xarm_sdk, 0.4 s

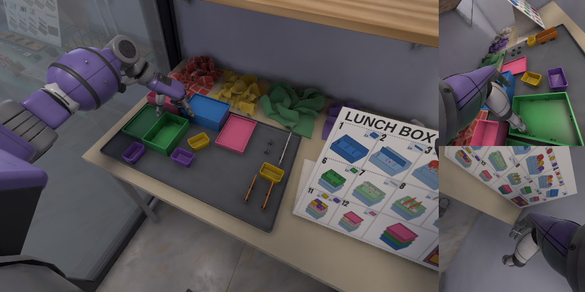R 261 -273 281, -79 -26 -55, 60 -48 -64, 46, tips 15 16 124, 21 78 125, 4 78 125, -12 79 122. L 511 347 90, 0 0 -100, -43 90 0, 64, tips 15 8 124, 15 -98 126, 7 -43 74, -10 -40 66. Base. Head 24 54. Camera 136 30 566, 54 24 -81, 41 -91 0
right.set_servo_cartesian([260.8, -272.5, 281.4, -130.9, 32.1, 83.1])
right.set_gripper_position(410)
right.move_thumb(15.1, 16.4, 123.8)
right.move_index(21.0, 77.6, 125.4)
right.move_middle(4.1, 77.7, 125.0)
right.move_ring(-12.4, 78.6, 121.8)
left.set_servo_cartesian([511.3, 346.6, 90.4, -179.8, 0.1, -154.6])
left.set_gripper_position(565)
left.move_thumb(15.0, 8.0, 124.2)
left.move_index(15.2, -98.0, 126.1)
left.move_middle(6.6, -43.5, 74.5)
left.move_ring(-9.8, -40.1, 66.1)
base.move(0.0, 0.0, 0.0)
head.move(24.0, 54.0)

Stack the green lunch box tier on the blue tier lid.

right.set_servo_cartesian([260.7, -272.7, 281.2, -130.9, 32.1, 83.1])
right.set_gripper_position(408)
right.move_thumb(15.0, 16.7, 124.3)
right.move_index(20.9, 77.8, 125.4)
right.move_middle(4.0, 77.6, 125.1)
right.move_ring(-12.5, 78.7, 121.7)
left.set_servo_cartesian([486.0, 360.8, 86.5, -179.8, 0.2, -170.9])
left.set_gripper_position(562)
left.move_index(15.2, -101.6, 124.9)
left.move_middle(6.6, -43.6, 74.0)
left.move_ring(-9.8, -40.3, 65.8)
base.move(-0.1, 0.3, 0.0)
